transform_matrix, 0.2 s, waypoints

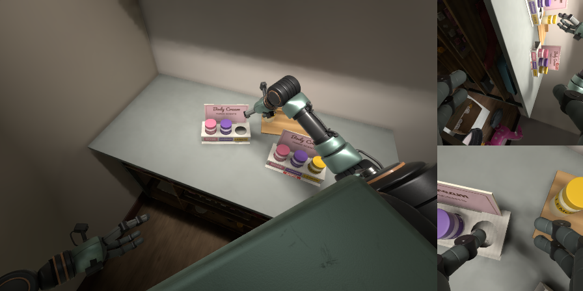R 546 -424 915, 49 -9 -86, -19 -98 0, 55, tips 0 -36 145, 12 35 146, -12 35 146. L 314 106 919, 18 -87 -47, 4 -47 88, 100, tips 0 59 145, 12 -58 147, -12 -58 147. Base. Camera 116 -34 1464, 52 -26 -81, -45 -89 0
right matrix: 0.848 -0.193 0.494 0.546 -0.169 -0.981 -0.093 -0.424 0.503 -0.004 -0.864 0.915; gripper: 0.055; thumb: 0.000 -0.036 0.145; index: 0.012 0.035 0.146; middle: -0.012 0.035 0.146
left matrix: 0.982 0.036 0.183 0.314 0.178 -0.468 -0.865 0.106 0.054 0.883 -0.467 0.919; gripper: 0.100; thumb: 0.000 0.059 0.145; index: 0.012 -0.058 0.147; middle: -0.012 -0.058 0.147
base: 0.000 0.000 0.000

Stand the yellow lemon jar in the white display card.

right matrix: 0.830 -0.278 0.483 0.550 -0.242 -0.961 -0.136 -0.473 0.502 -0.004 -0.865 0.920; thumb: 0.000 -0.037 0.145; index: 0.012 0.036 0.146
left matrix: 0.982 0.037 0.183 0.315 0.179 -0.468 -0.865 0.107 0.054 0.883 -0.467 0.919; thumb: 0.000 0.059 0.146
